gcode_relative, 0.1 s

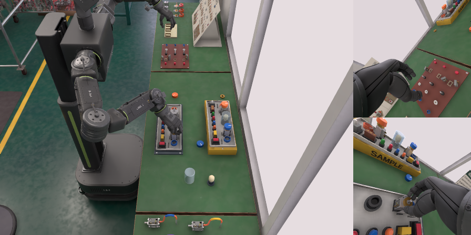R 442 -318 62, 0 0 -100, 89 -46 0, 22, tips 11 21 105, 20 56 105, 5 55 106, -8 34 52, -18 33 47. L 393 359 191, 0 0 -100, -97 26 0, 36, tips 13 -15 105, 20 -64 106, 6 -64 105, -9 -34 55, -18 -33 50. Base. Camera 451 -1184 1090, 0 68 -74, 100 1 1

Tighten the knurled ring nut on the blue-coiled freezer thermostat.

T1 G91 G1 X0.3 Y0.4 Z1.9 A0.0 B0.0 C11.3 S29.7
T1 M100 (thumb) 0.1 -2.4 0.0
T1 M100 (index) 0.0 3.6 -0.1
T1 M100 (middle) 0.0 3.7 0.0
T1 M100 (ring) 0.1 -0.1 1.1
T2 G91 G1 X0.3 Y0.3 Z-0.2 A0.0 B0.0 C0.0 S36.6
